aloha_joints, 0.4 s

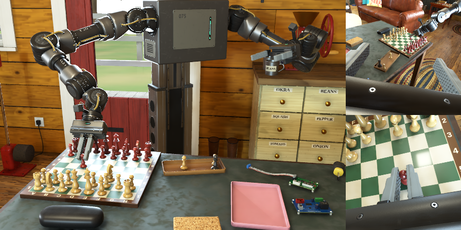R joints 7 79 -40 111 -18 -54 -64, 465 -594 51, 60 -41 -68, -57 -82 0, 12. L joints 51 38 -34 109 -55 19 -122, 519 77 329, 5 -98 -17, -99 -3 -12, 110. Torso joints 757. Camera 1528 -791 534, -85 42 -31, 44 90 0
[0.890, 0.665, -0.597, 1.898, -0.957, 0.340, -2.125, 1.00, 0.128, 1.376, -0.696, 1.940, -0.314, -0.943, -1.122, 0.11, 0.757]

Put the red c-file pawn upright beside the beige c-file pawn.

[0.891, 0.664, -0.598, 1.896, -0.958, 0.340, -2.126, 1.00, 0.257, 1.288, -0.636, 1.891, -0.550, -0.972, -1.062, 0.00, 0.757]
